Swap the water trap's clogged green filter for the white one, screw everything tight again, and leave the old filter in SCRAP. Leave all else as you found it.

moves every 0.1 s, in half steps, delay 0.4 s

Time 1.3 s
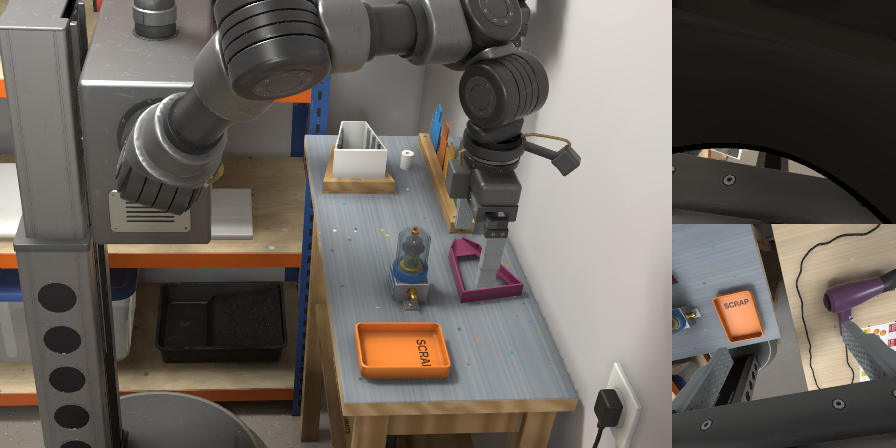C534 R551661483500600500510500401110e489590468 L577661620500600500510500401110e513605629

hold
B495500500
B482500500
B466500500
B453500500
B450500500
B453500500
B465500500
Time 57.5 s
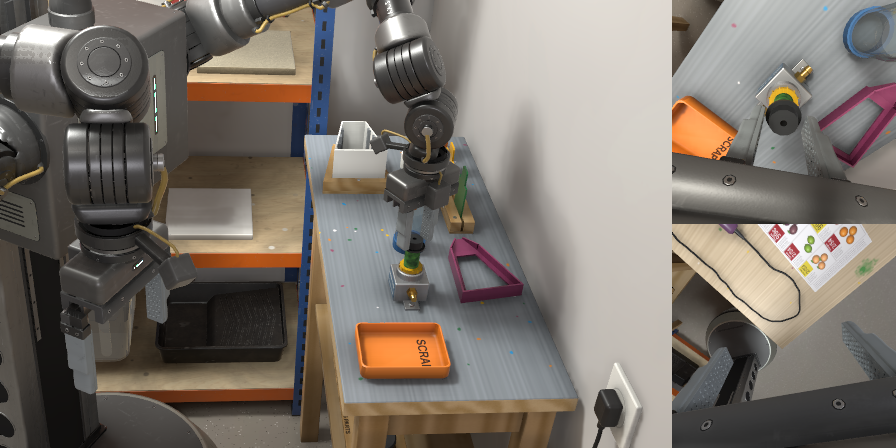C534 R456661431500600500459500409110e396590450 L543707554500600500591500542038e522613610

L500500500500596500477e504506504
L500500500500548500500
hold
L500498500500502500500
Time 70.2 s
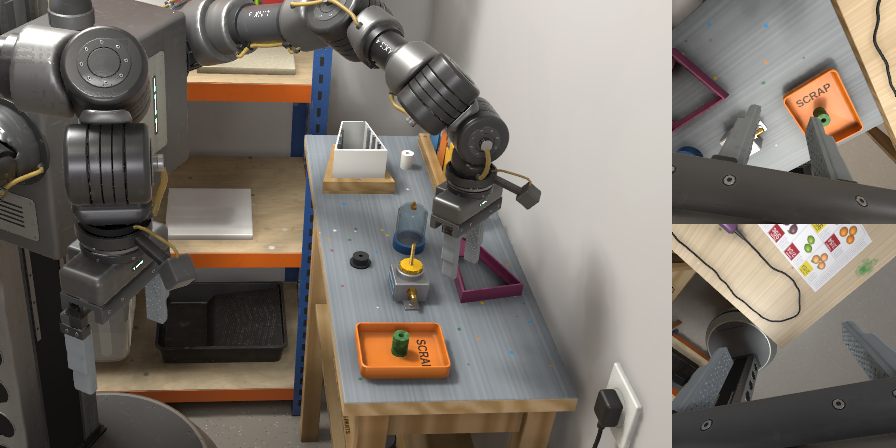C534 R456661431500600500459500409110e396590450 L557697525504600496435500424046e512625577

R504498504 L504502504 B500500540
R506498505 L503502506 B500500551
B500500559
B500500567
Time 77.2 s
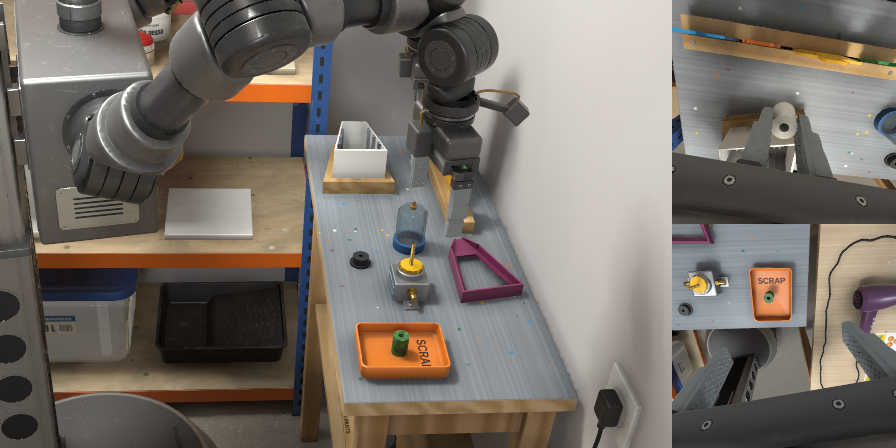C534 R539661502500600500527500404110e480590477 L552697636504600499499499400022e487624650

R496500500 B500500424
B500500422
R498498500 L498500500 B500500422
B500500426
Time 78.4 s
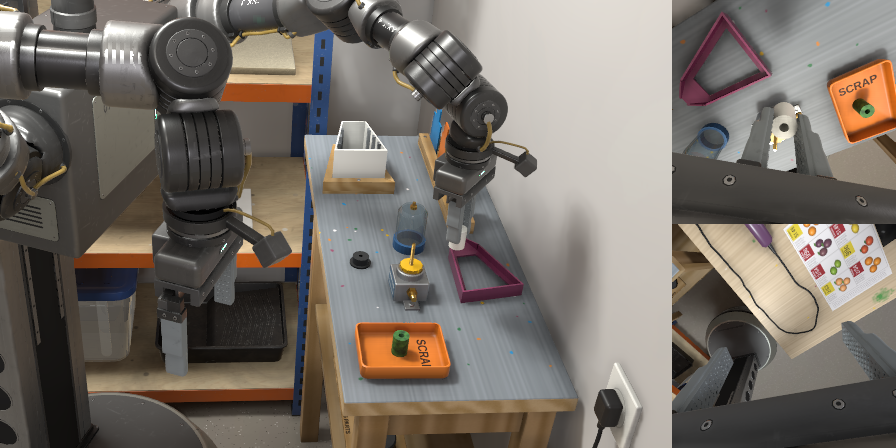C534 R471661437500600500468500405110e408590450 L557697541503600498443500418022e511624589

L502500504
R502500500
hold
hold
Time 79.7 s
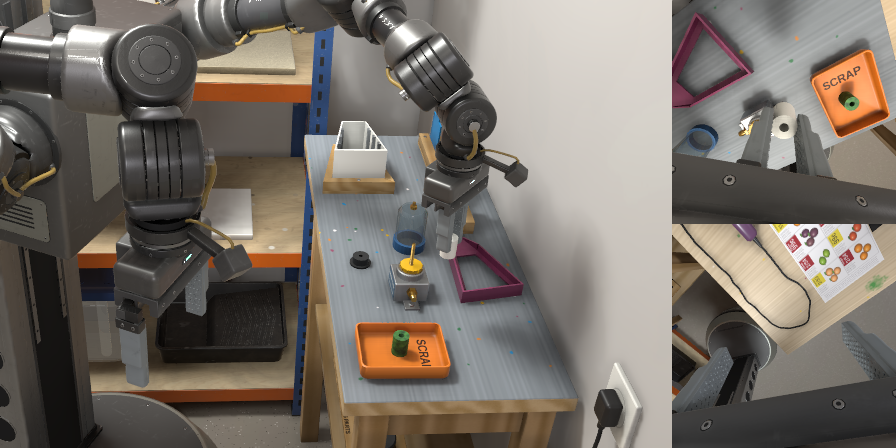C534 R467661435500600500465500406110e405590450 L552696542504600498441500420022e516618600

L496528504
L500514500
hold
hold
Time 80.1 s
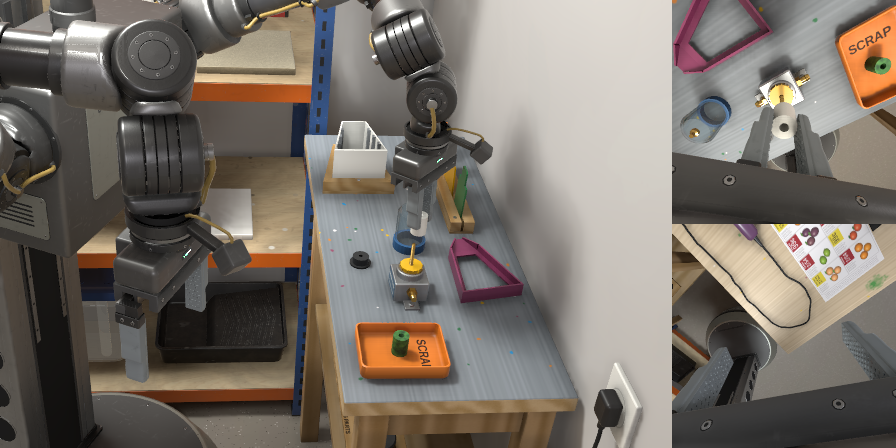C534 R467661436500600500465500406110e405590450 L543699555503600497441500420022e521618614

hold
hold
L500502498
L500504498
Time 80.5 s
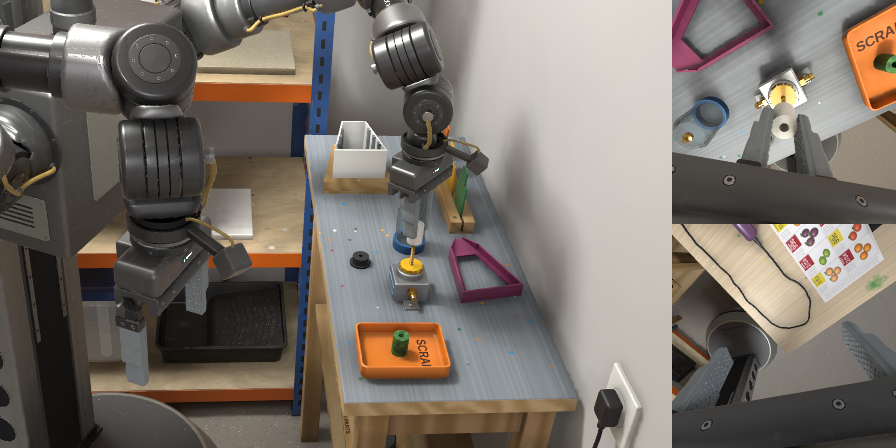C534 R467661435500600500465500406110e405590450 L543702554503600497441500420022e522619614

L500508500
L500510500
L500512500
L500512500
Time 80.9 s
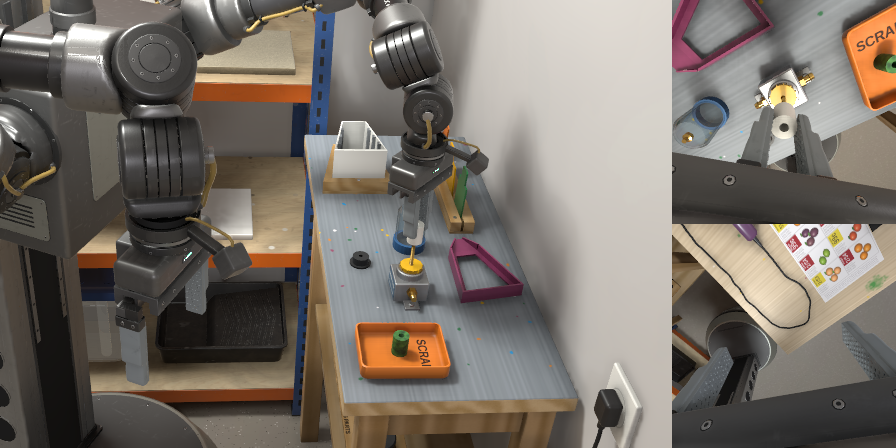C534 R467661435500600500465500406110e405590450 L543702554503600497441500420022e522619614

L500510502
L500510502
L500512500
L500512500
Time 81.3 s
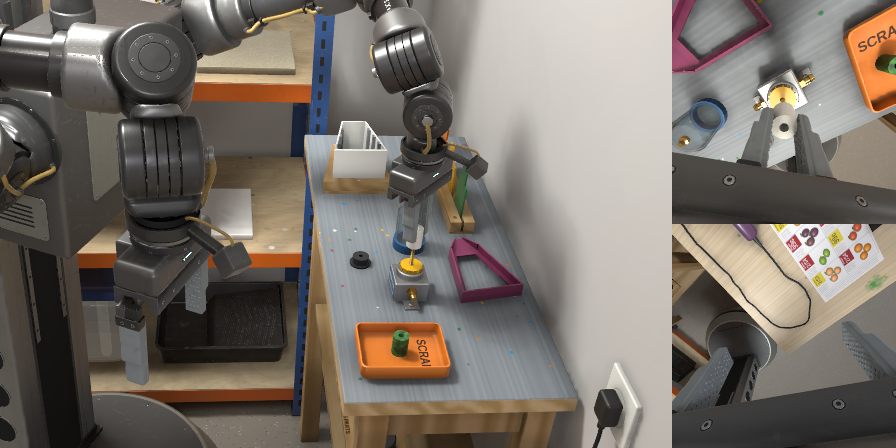C534 R467661435500600500465500406110e405590450 L543704554503600497441499420022e523621613

L500512500
L500510500
L500510500
L500510500
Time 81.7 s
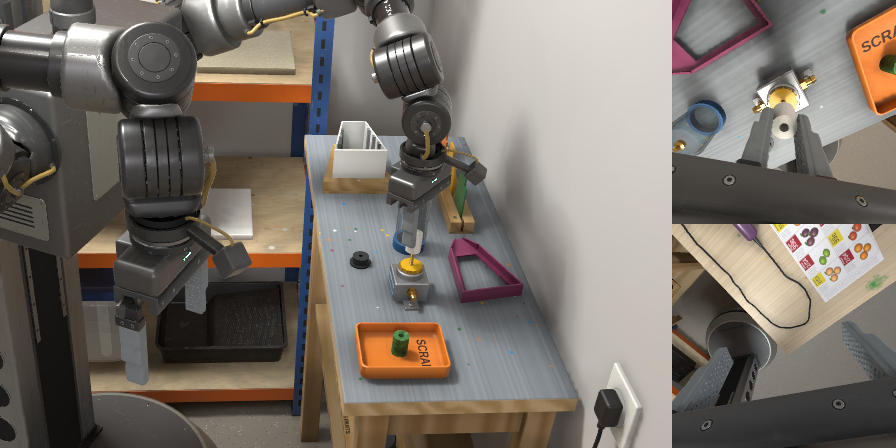C534 R467661435500600500465500406110e405590450 L543707554503600497441500420022e523622613

L500512500
L500512500
L500512502
L500512502
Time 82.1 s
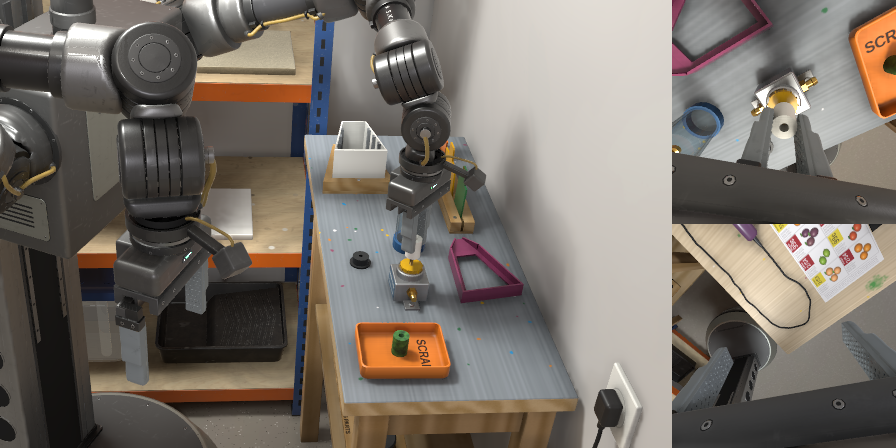C534 R467661435500600500465500406110e405590450 L543709554503600497441500420022e524624613

L500512500
L500510500
hold
hold
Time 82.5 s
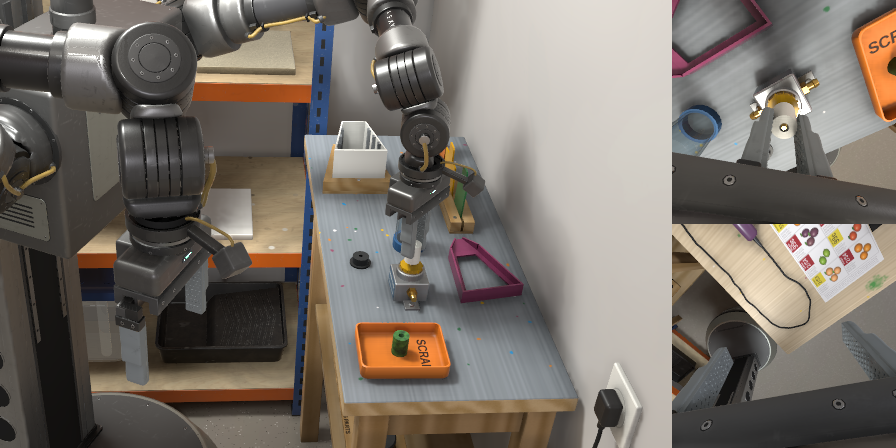C534 R467661435500600500465500406110e405590450 L543712554503600497441500420022e525625613

L498502500500500500518
hold
hold
hold
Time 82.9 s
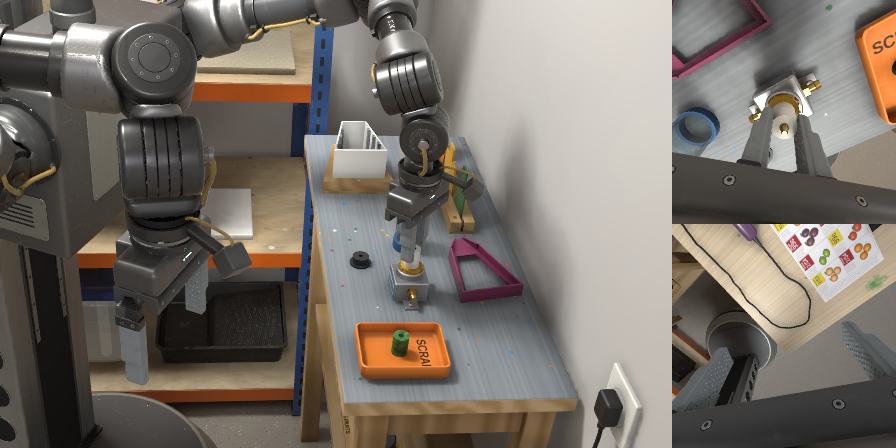C534 R467661435500600500465500406110e405590450 L543713554503600497441500420022e525626613

L500494500
L500468502
L498444504500502500506e483458504
L484450514500512500500
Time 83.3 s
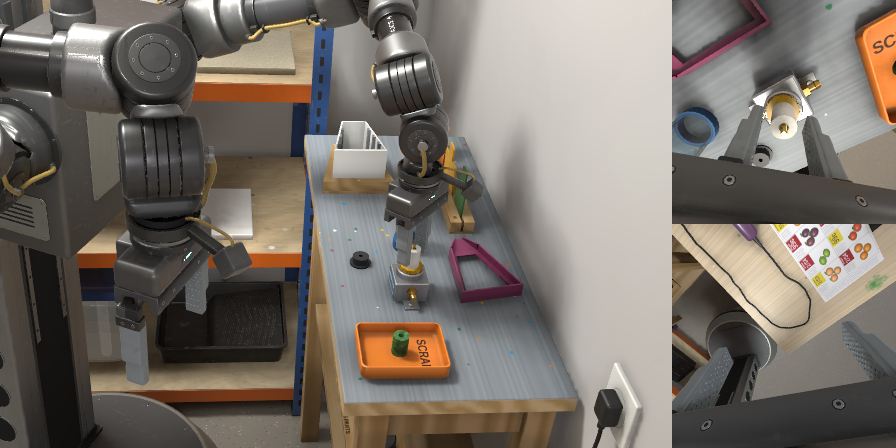C534 R467661435500600500465500406110e405590450 L543713554503600497441500420040e525626613

L467476531502522500500
L448516551502526502500
L435548564502528502500
L435572566502528504500
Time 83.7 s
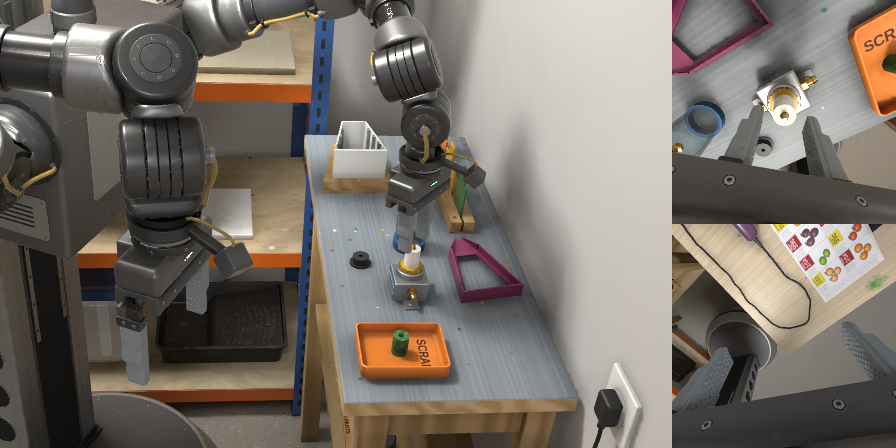C534 R467661435500600500465500406110e405590450 L542705555503600497438500422042e523620615

L444574554504528502500e519534534
L462564534504526502500e513528513
L478546518504526502500
L491526507502516502500
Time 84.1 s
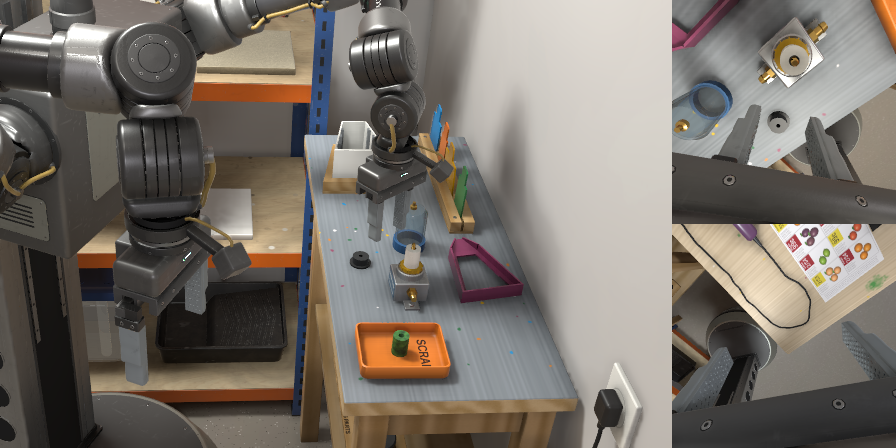C534 R467661435500600500465500406110e405590450 L530713567501600498424500436046e526623626

hold
hold
L500498500500500500500
hold
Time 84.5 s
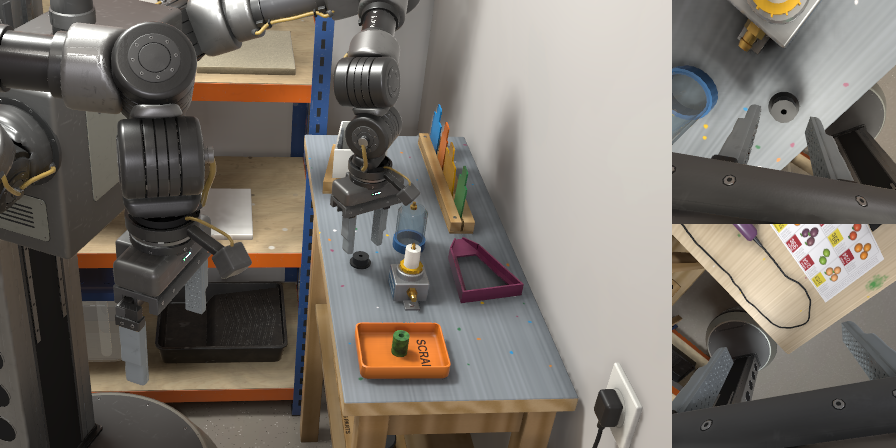C534 R467661435500600500465500406110e405590450 L524723572500600500414500449046e528628628

hold
hold
hold
L500500500
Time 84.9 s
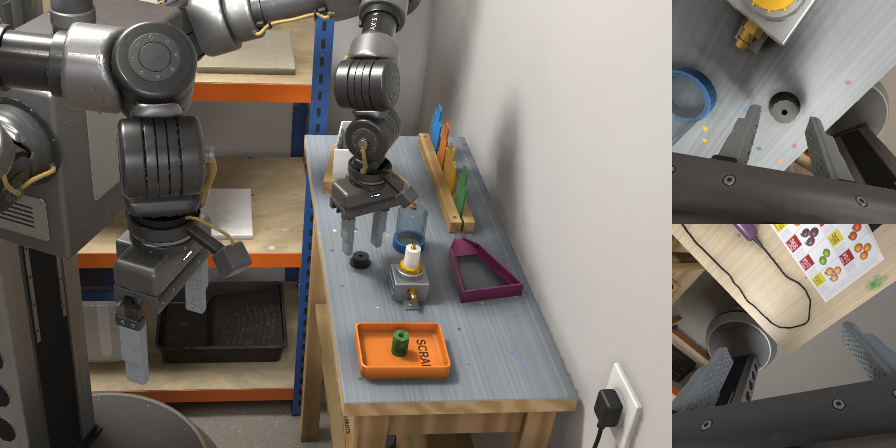C534 R467661435500600500465500406110e405590450 L524723572500600500414500450046e528628628

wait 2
L500516500
L500530500
L500530500
L500518498500500500470
L498510500
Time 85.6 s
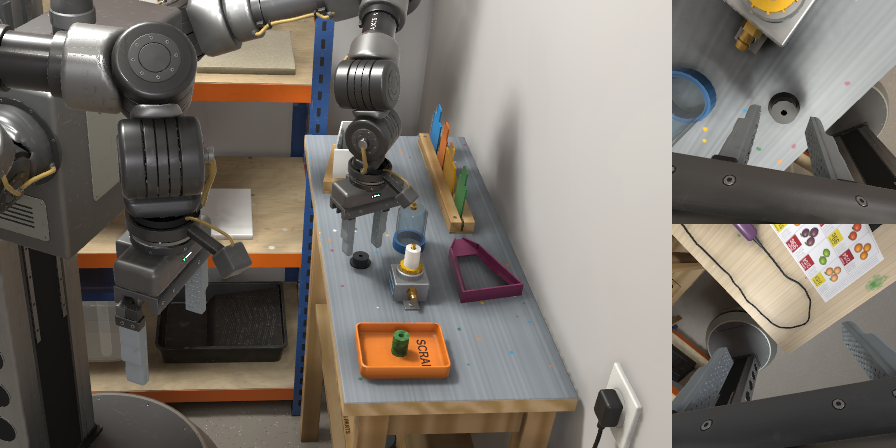C534 R467661435500600500465500406110e405590450 L524724572500600500414500449046e528629627

hold
L500500500
hold
hold
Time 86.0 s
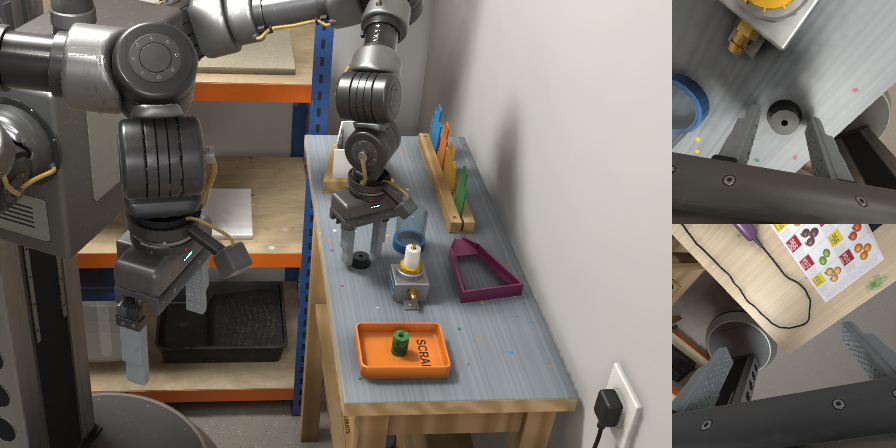C534 R467661435500600500465500406110e405590450 L524729572500600500414500449046e529632626

hold
hold
L500488500
L502472498500498500500
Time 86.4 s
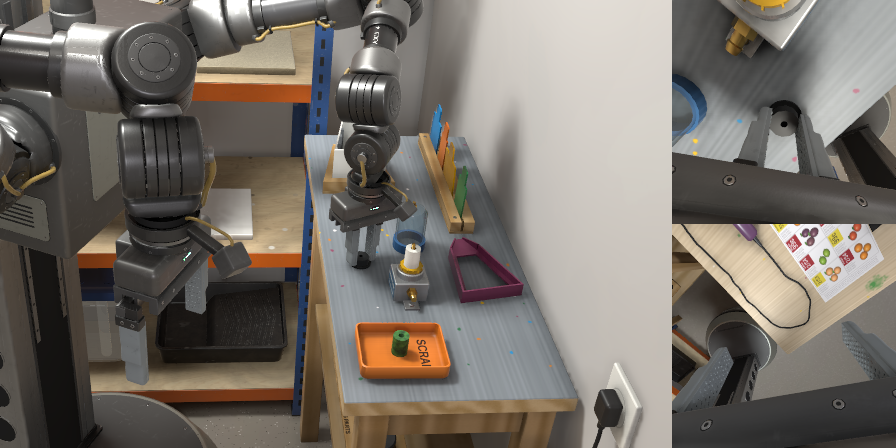C534 R467661435500600500465500406110e405590450 L524729572500600500414500449025e529632626

L511446489500484500500
L525424476500470500500
L540410462500464500500e476446479
L553412451500462500500e474450463
L558420444500462500500
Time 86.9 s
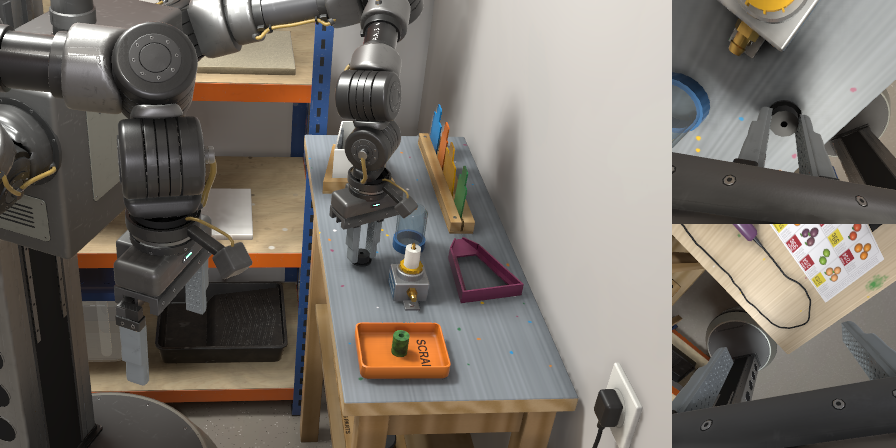C534 R467661435500600500465500406110e405590450 L525725571500600500415500448025e528629627

L558434446500462500500
L547466455500462498500
L536494468500464498500
L520516484500476500500
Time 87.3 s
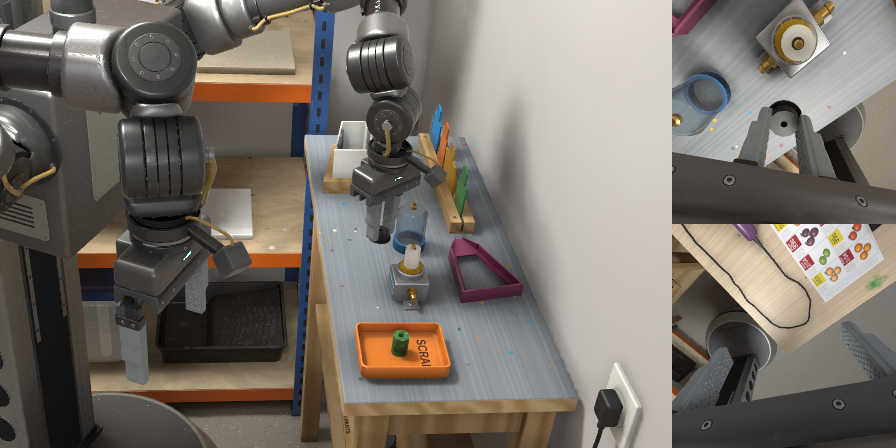C534 R467661435500600500465500406110e405590450 L534707563499600500431499427025e523619620

L507524495
L500518500
hold
hold
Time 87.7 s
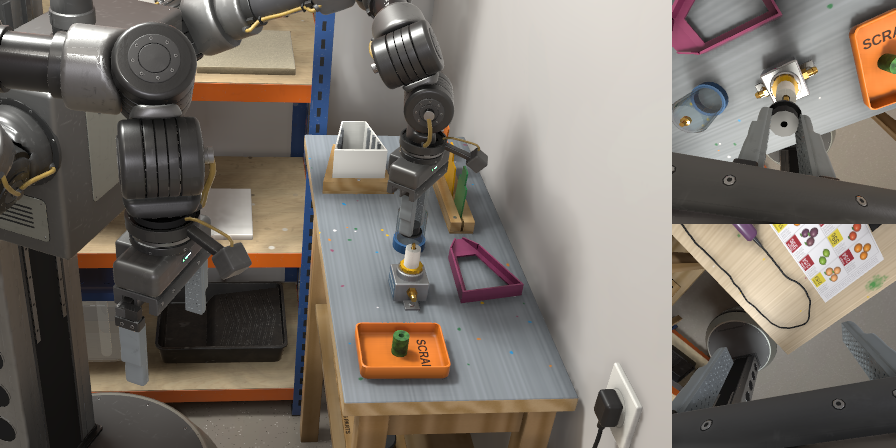C534 R467661435500600500465500406110e405590450 L543701554500600500452500412025e522620611

hold
hold
L502502502
hold
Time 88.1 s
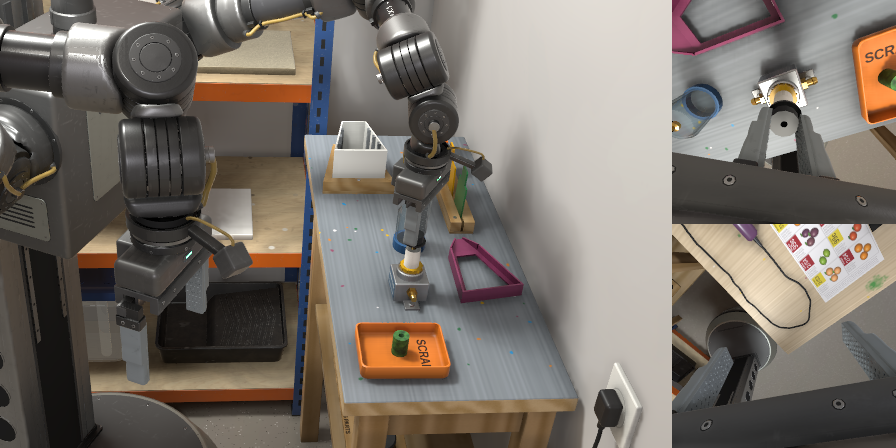C534 R467661435500600500465500406110e405590450 L543704554500600500454500411025e522622611

L502506502
L500508500
L500510500
L500510500
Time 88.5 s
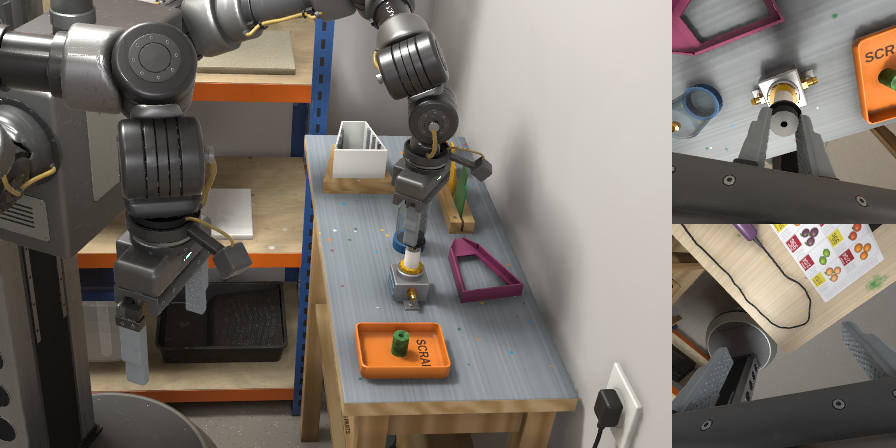C534 R467661435500600500465500406110e405590450 L543705554499600500454500411025e522622611

L500508500500500498500
hold
hold
hold
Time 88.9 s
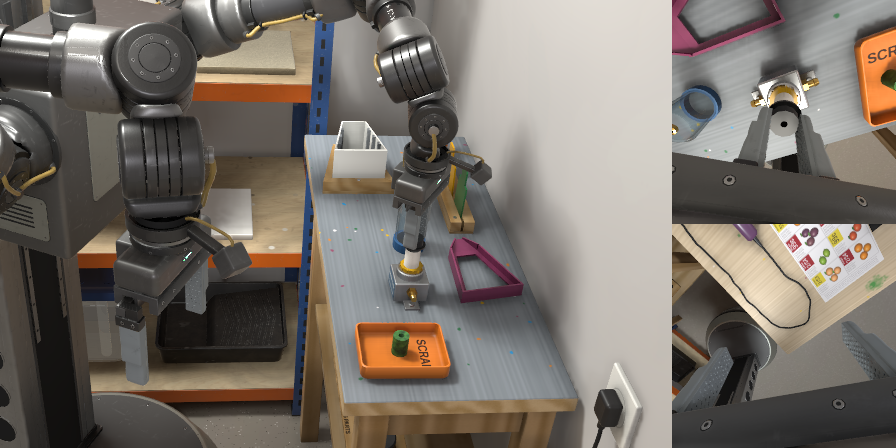C534 R467661435500600500465500406110e405590450 L543707554499600500454500411025e523623611

L500502500500548500500e494486499
L500502500500596500500
L500502500500618500500
L500502500500620500500e485476494
L500502500500620500500
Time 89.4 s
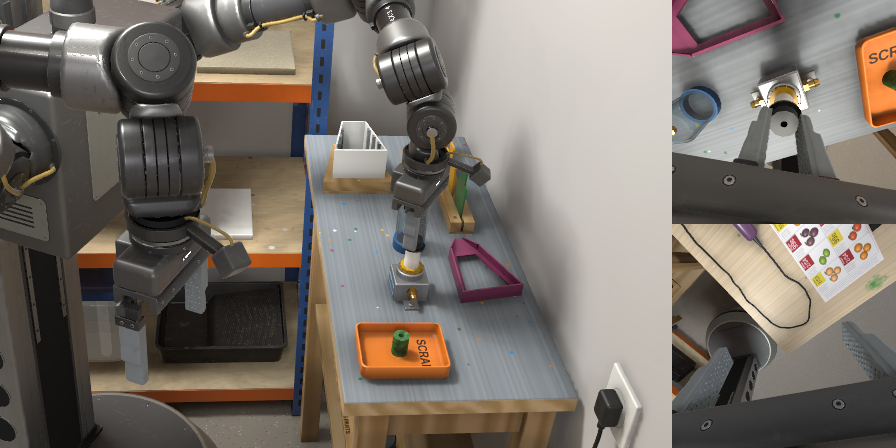C534 R467661435500600500465500406110e405590450 L543707554500600500451500413025e523622611

L500502500500620500500
L500502500500620500500
L500502500500620500500
L500502500500620500500e498496498
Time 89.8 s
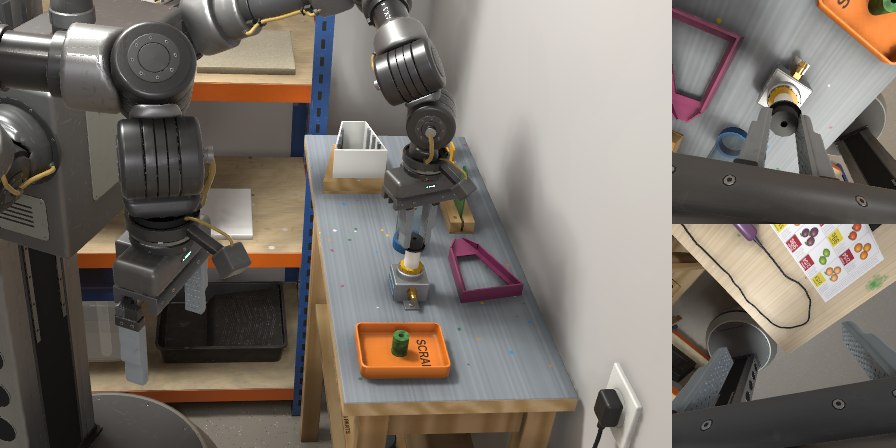C534 R467661435500600500465500406110e405590450 L543707554500600500402500478025e520617610

L500502500500618500500
L500502500500618500500e500502498
L500502500500618500500e502504500
L500502500500618500500e502504500
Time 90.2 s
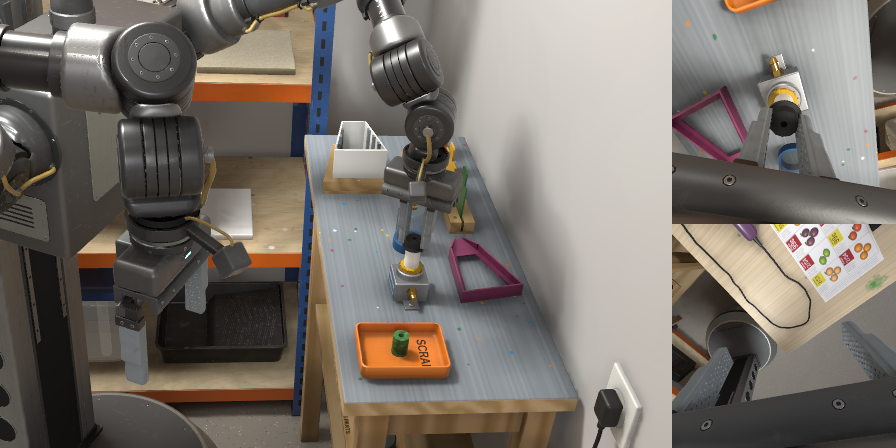C534 R467661435500600500465500406110e405590450 L543707554500600500420500560025e518614609

L500502500500620500500e502502500
L500502500500618500500e500502498
L500502500500618500500e500500498
L500502500500620500500e502502500
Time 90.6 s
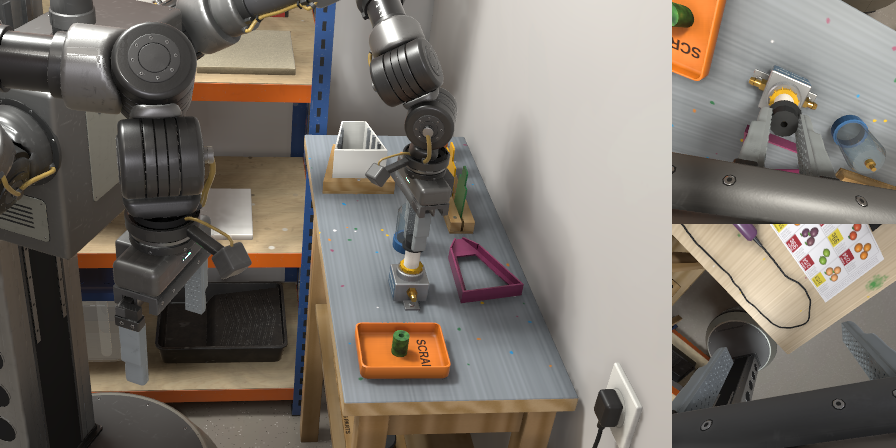C534 R467661435500600500465500406110e405590450 L543707554500600500493500600025e518614609

L500502500500620500500
L500502500500618500500e498500500
L500502500500618498500e504506502
L500502500500618500500e506506505
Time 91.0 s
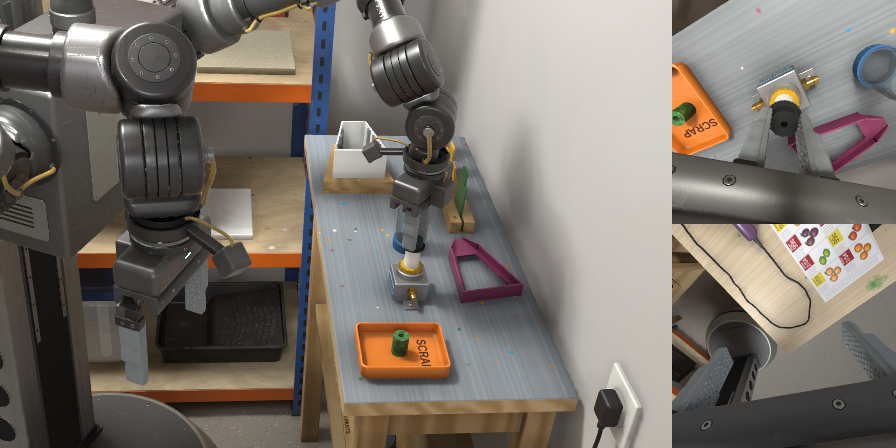C534 R467661435500600500465500406110e405590450 L543707554500600500571500570025e518614608

L500502500500618500500e500500500
L500502500500620500500e500500500
L500502500500620500500
L500502500500618500500
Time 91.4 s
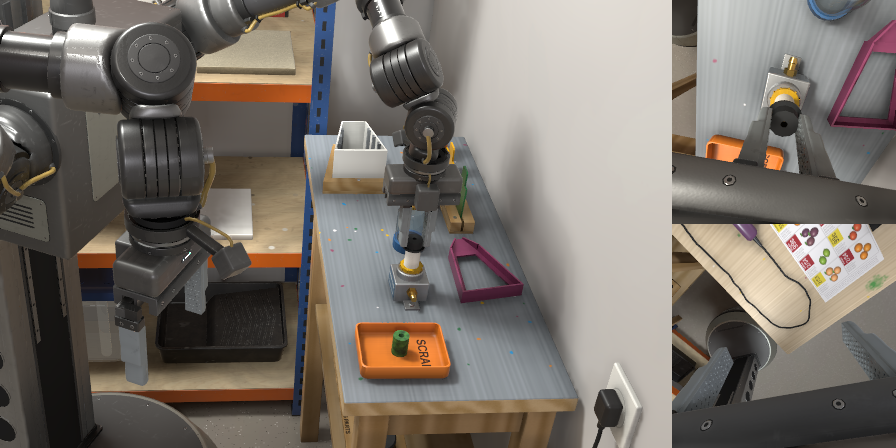C534 R467661435500600500465500406110e405590450 L543707554500600500600500492025e518614608

L500502500500610500500
L500502500500570500500
L500502500500528500500
hold
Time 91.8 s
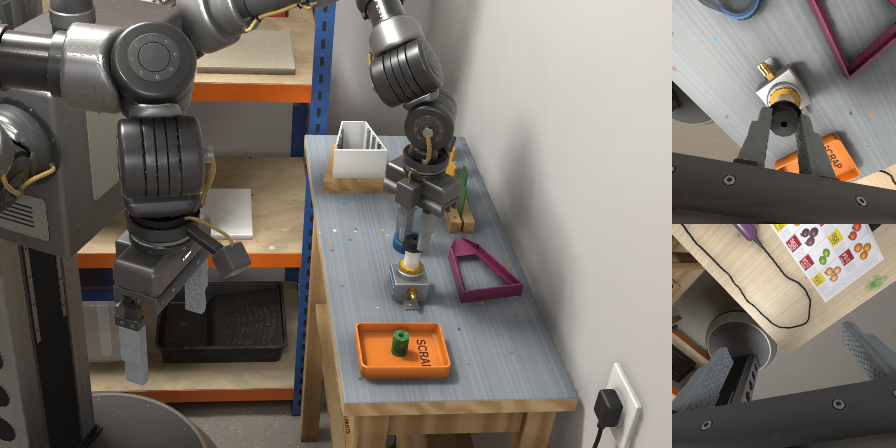C534 R467661435500600500465500406110e405590450 L543707554500600500558500419025e516612608

hold
L500502500500498500513
hold
hold
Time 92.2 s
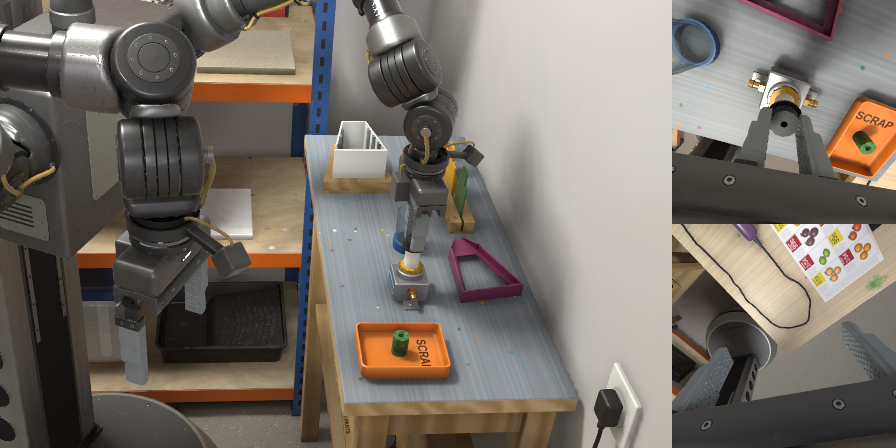C534 R467661435500600500465500406110e405590450 L543707554500600500519500402025e515610607

hold
L500500500500492500500
L500498500500450500500
L500498500500406500500
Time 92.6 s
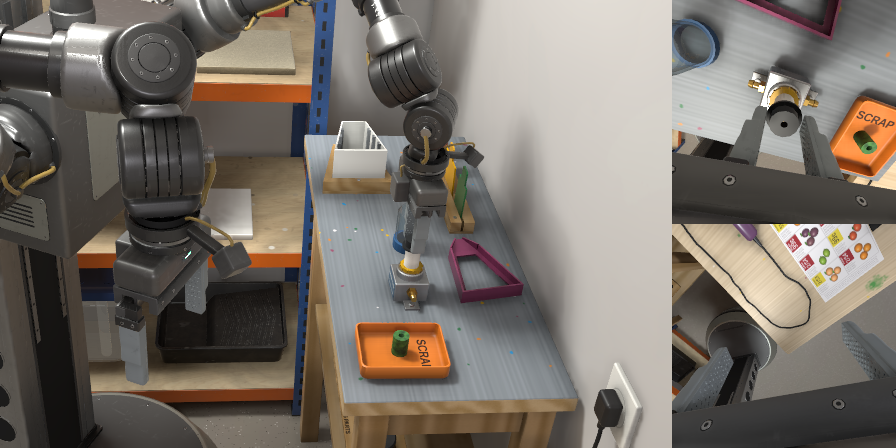C534 R467661435500600500465500406110e405590450 L543707554500600500520500402038e515611607

L502500500500382500500
L502502500500378500500
L500500500500376500500
L498500500500376500500
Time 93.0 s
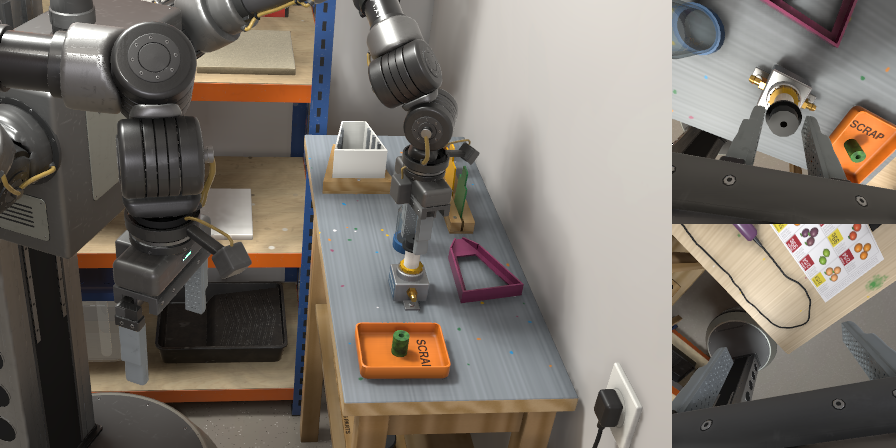C534 R467661435500600500465500406110e405590450 L543707554500600500560500420038e517613608

L500498502500376500500
L500500502500376500500
L500500500500378500500e506512503
L500500500500376500500
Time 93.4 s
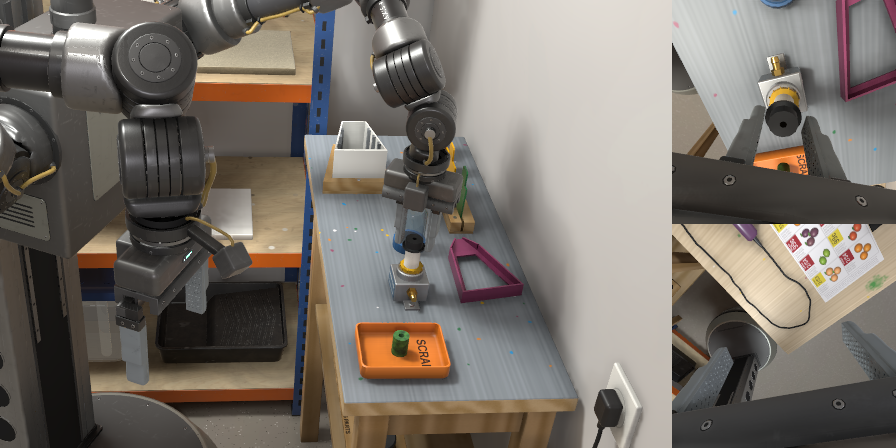C534 R467661435500600500465500406110e405590450 L543707554500600500599500486038e521618610

L500498500500378500500e498498498
L500500500500378500500e498498498
L500498500500378500500e498496498
L498500500500376500500e500500500
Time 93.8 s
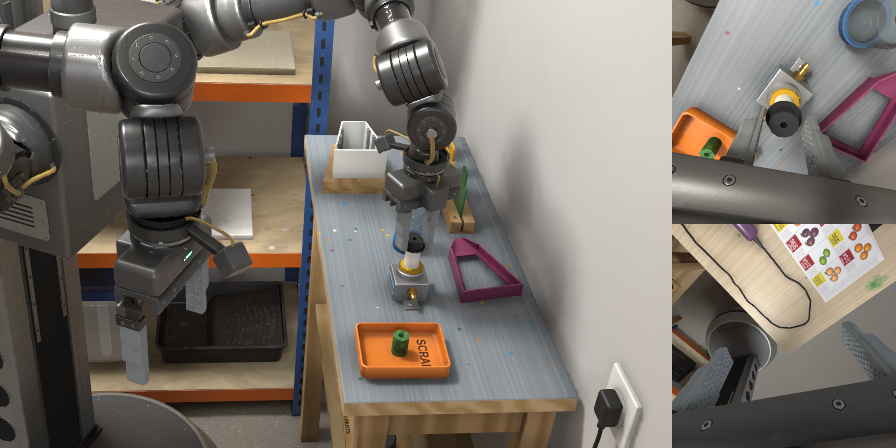C534 R467661435500600500465500406110e405590450 L543707554500600500573500568038e523622611

L500500502500376500500e500500500
L500500500500376500500e498498498
L500500500500376502500e500500500
L498498500500378502500e500500500
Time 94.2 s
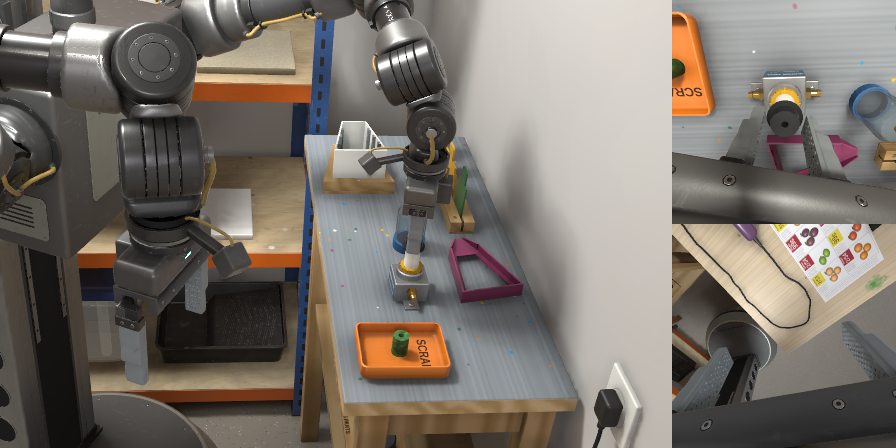C534 R467661435500600500465500406110e405590450 L543707554500600500493500600038e522621611

L500500502500378500500e500500500
L500500500500376500500e500500500
L500500500500376500500e500500500
L500498500500376500500e502504500
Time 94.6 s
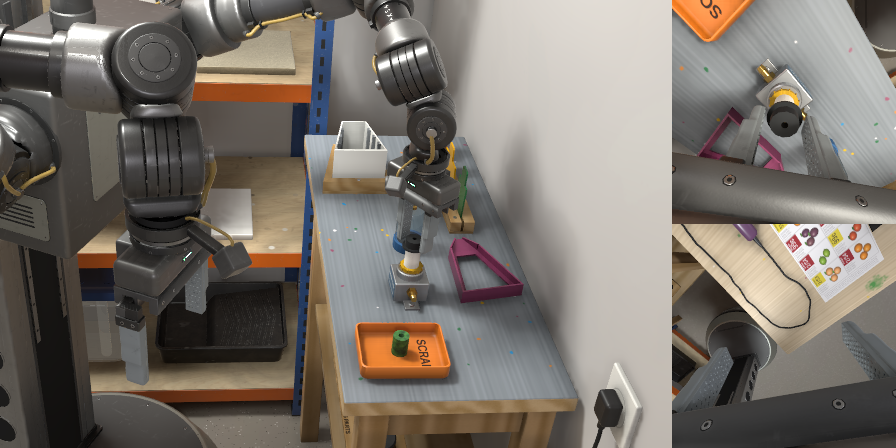C534 R467661435500600500465500406110e405590450 L543707554500600500418500558038e522622611

L500498500500376500500e500500500
L500500502500384500477
L500500502500428500500e502504500
L500500500500472502500
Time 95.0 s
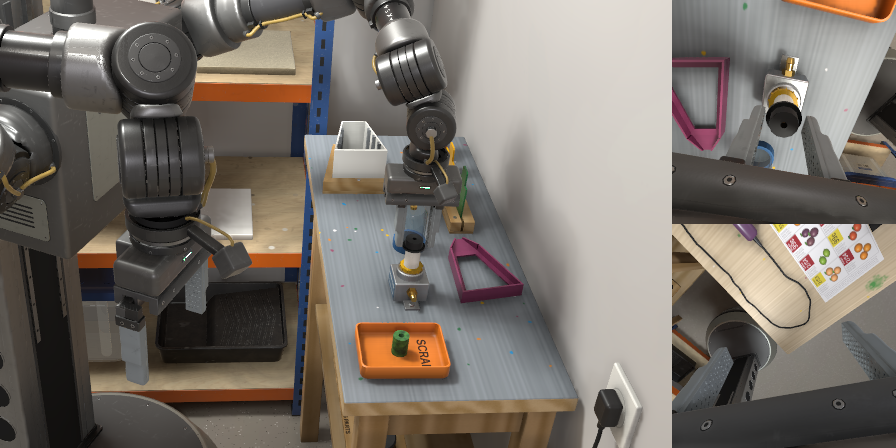C534 R467661435500600500465500406110e405590450 L543707554500600500404500473038e522622611

hold
L500500500500500500500
hold
hold
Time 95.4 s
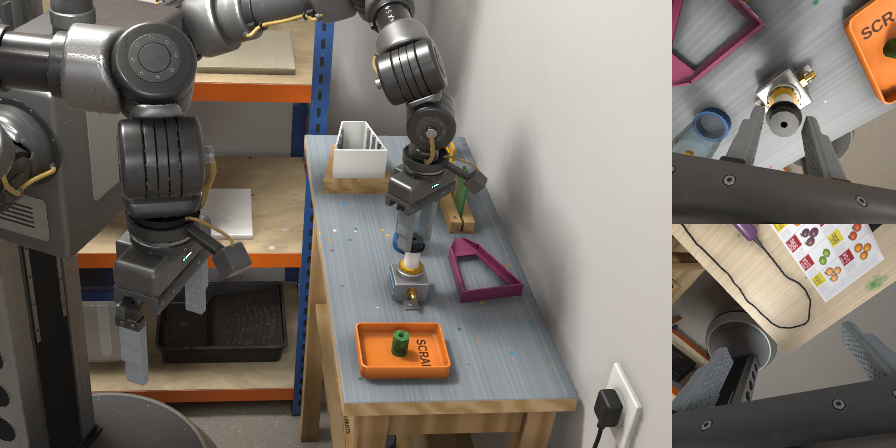C534 R467661435500600500465500406110e405590450 L543707554500600500433500426038e523622611

hold
L500500500500508500500
L500500500500550500500
L500500500500594500500
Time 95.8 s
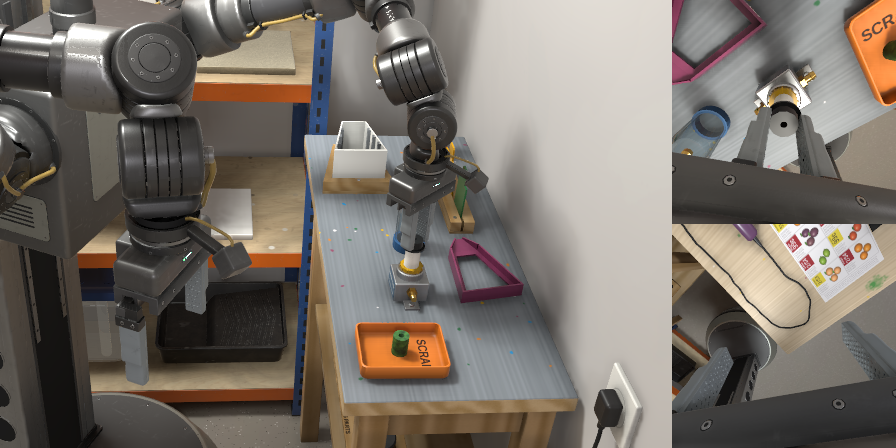C534 R467661435500600500465500406110e405590450 L543707554500600500433500426026e523622611

L500500500500618500500e486474497
L500500500500622500500
L500500500500624500500
L500500500500624500500e483474492
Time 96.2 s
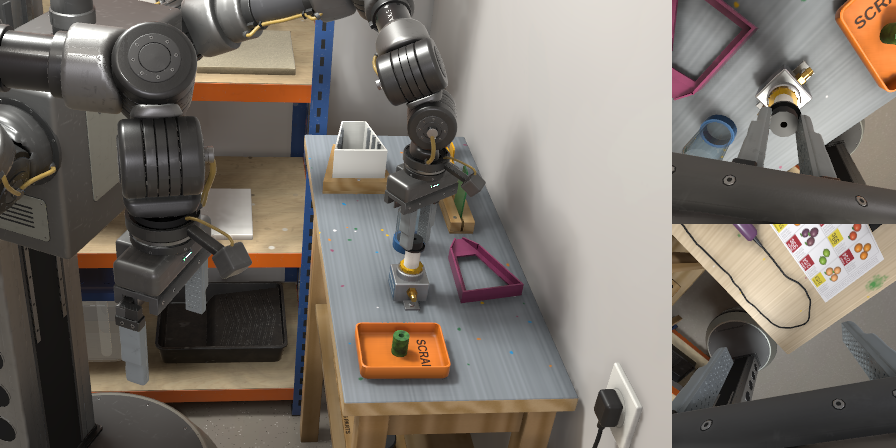C534 R467661435500600500465500406110e405590450 L543707554500600500412500453026e522621610

L500500500500624500500e486480495
L500500500500624498500
L500500500500622498500e498496500
L500500500500622500500e502504502
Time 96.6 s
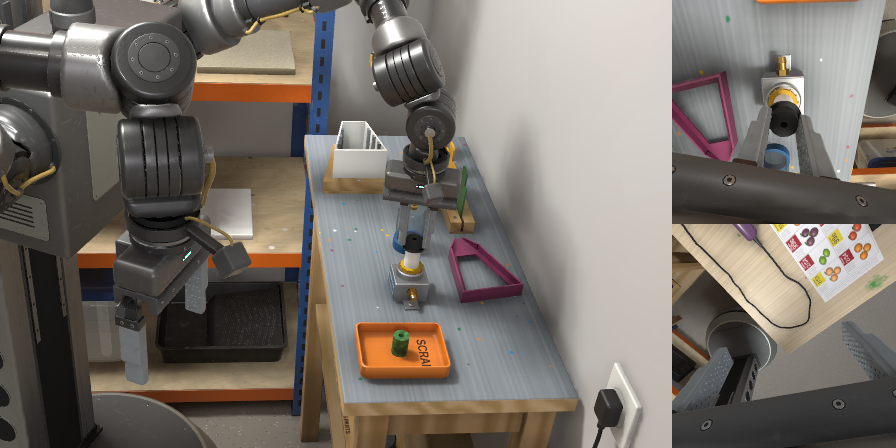C534 R467661435500600500465500406110e405590450 L543707554500600500408500539026e519616609

L500500500500622500500e502502502
L502500500500624500500e500500500
L502500500500624500500e502502500
L502500500500624500500
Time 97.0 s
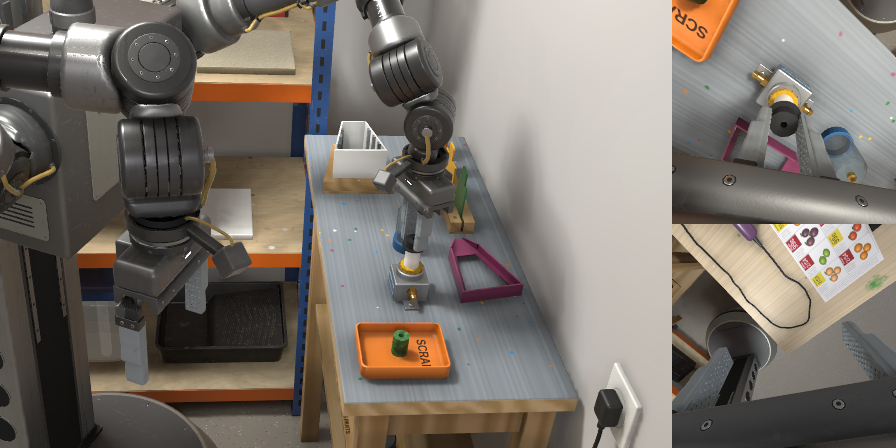C534 R467661435500600500465500406110e405590450 L543707554500600500471500596026e518614609

L500500498500624500500e498498500
L500500498498622500500e502502502
L500500498498622500500e502502502
L500500498500622500500e502502502
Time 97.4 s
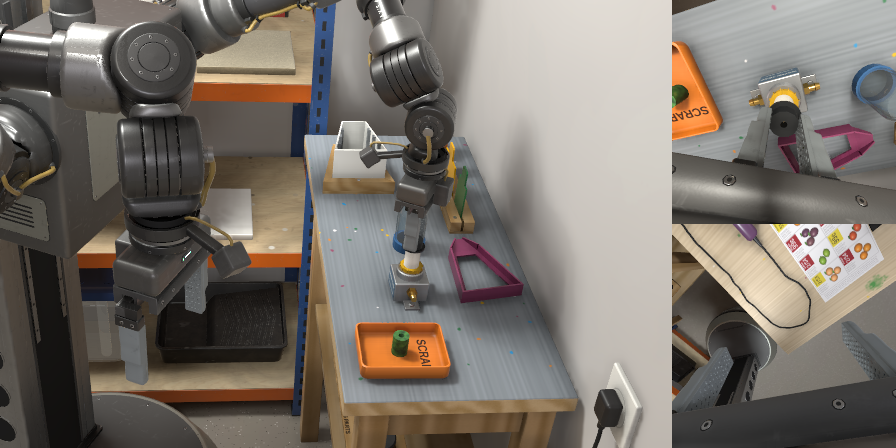C534 R467661435500600500465500406110e405590450 L543707554500600500557500582026e517614608

L500500498500624500500e502504500
L500500498500624500500e500500502
L500500498498624500500e500498502
L500500498500624500500e500498500
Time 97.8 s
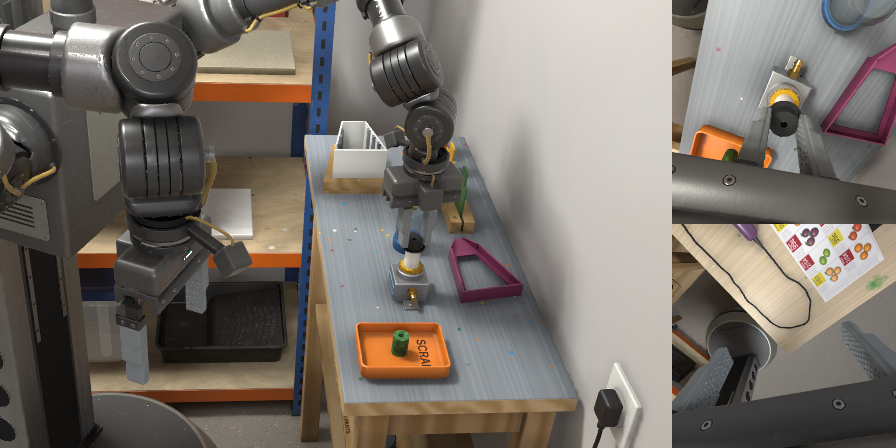C534 R467661435500600500465500406110e405590450 L543707554500600500600500508026e518614608

L500500498500624500500
L500500498500616500500
L498500500500576500500
hold
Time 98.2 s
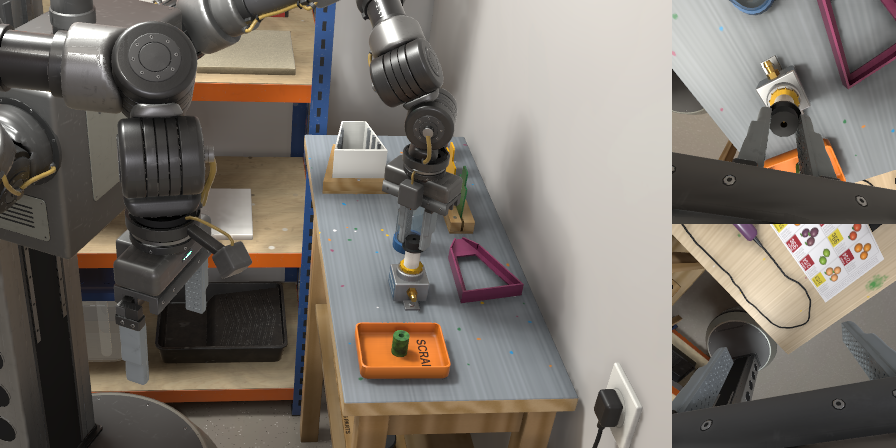C534 R467661435500600500465500406110e405590450 L543707554500600500568500427026e518614608

hold
hold
L498500500500500500512
hold
